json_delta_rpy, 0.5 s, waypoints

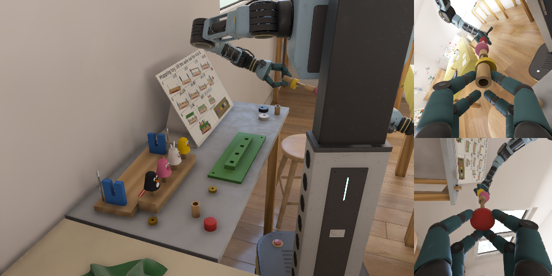R 239 -182 90, 51 83 23, -17 -17 97, 28, tips 19 -23 130, 19 21 130, -19 5 130, -19 -4 131. L 408 91 152, -33 -88 -35, -46 47 -75, 19, tips 19 19 131, 19 -17 131, -19 -11 128, -19 9 128. Base. Camera -1001 363 631, 88 4 -47, 3 -100 -3

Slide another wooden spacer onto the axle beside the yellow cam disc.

{"right": {"position": {"x": -0.1, "y": 0.0, "z": 0.2}, "rotation": {"roll": 0.2, "pitch": -0.1, "yaw": 0.0}, "grip": 0.11, "thumb": {"thumb_x": -0.9, "thumb_y": 32.9, "thumb_z": -16.9}, "index": {"index_x": 7.0, "index_y": -48.1, "index_z": -39.0}, "middle": {"middle_x": 0.0, "middle_y": -42.8, "middle_z": -43.9}, "ring": {"ring_x": 0.0, "ring_y": 44.1, "ring_z": -47.1}}, "left": {"position": {"x": -21.0, "y": -35.0, "z": -9.2}, "grip": 0.04, "thumb": {"thumb_x": 0.0, "thumb_y": -5.5, "thumb_z": -1.7}, "index": {"index_x": 0.0, "index_y": 7.3, "index_z": -2.5}, "middle": {"middle_x": 0.0, "middle_y": 0.1, "middle_z": 0.0}, "ring": {"ring_x": 0.0, "ring_y": -0.3, "ring_z": -0.1}}, "base": {"forward": 0.1, "left": 0.0, "turn_left": 0.0}}
